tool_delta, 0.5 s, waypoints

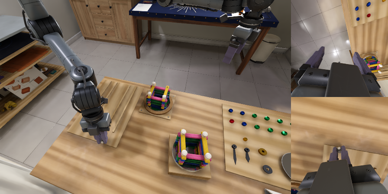R -193 520 224, 0 97 -25, -100 -1 -4, 15. L 364 336 515, 0 100 0, -71 0 -70, 94. Base. Camera 556, -3 76 65, 100 3 0

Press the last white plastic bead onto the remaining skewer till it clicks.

R477487497514559475485 L500500500500500500500 B500500500
